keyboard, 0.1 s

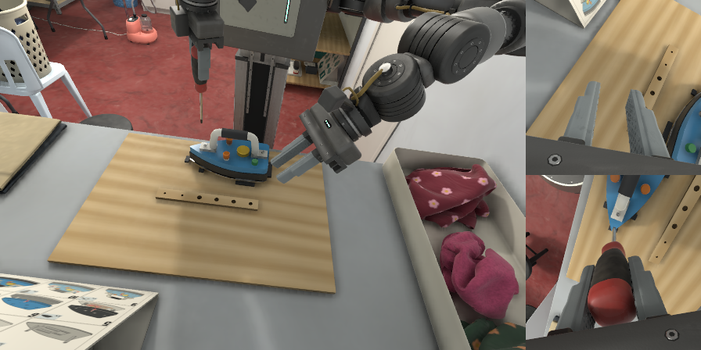R -99 269 511, -7 99 12, 49 14 -86, 29. L 71 328 304, -68 71 -18, -26 0 97, 26. Camera 1367, 8 75 65, 99 -11 0

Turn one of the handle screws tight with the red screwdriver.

R> a1 f5 w7 k2 q7 l2 x28
